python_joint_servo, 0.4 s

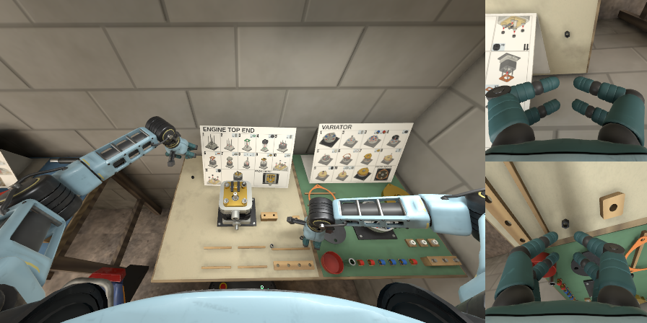R joints 70 59 -121 120 -128 67 -88, 289 -262 855, -5 -17 -98, 96 -29 0, 22, tips 18 -19 131, 19 19 131, -19 19 131, -19 -19 131. L joints 59 44 -69 80 -122 68 122, 605 257 975, 34 -2 -94, 6 100 0, 16, tips 19 16 109, 19 -16 109, -19 -16 109, -19 16 109. Torso joints 833. Base. Head 0 52. Camera 129 0 1527, 62 0 -79, 0 -100 0
right.servo_j([1.225, 1.029, -2.109, 2.100, -2.228, 1.170, -1.529])
right.gripper.move(0.022)
right.move_thumb(0.018, -0.019, 0.131)
right.move_index(0.019, 0.019, 0.131)
right.move_middle(-0.019, 0.019, 0.131)
right.move_ring(-0.019, -0.019, 0.131)
left.servo_j([1.027, 0.760, -1.196, 1.404, -2.136, 1.193, 2.138])
left.gripper.move(0.016)
left.move_thumb(0.019, 0.016, 0.109)
left.move_index(0.019, -0.016, 0.109)
left.move_middle(-0.019, -0.016, 0.109)
left.move_ring(-0.019, 0.016, 0.109)
torso.move(0.833)
base.move(0.000, 0.000, 0.000)
head.move(-0.001, 0.901)

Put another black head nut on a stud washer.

right.servo_j([1.209, 1.009, -2.123, 2.071, -2.247, 1.142, -1.523])
left.move_index(0.019, -0.015, 0.109)
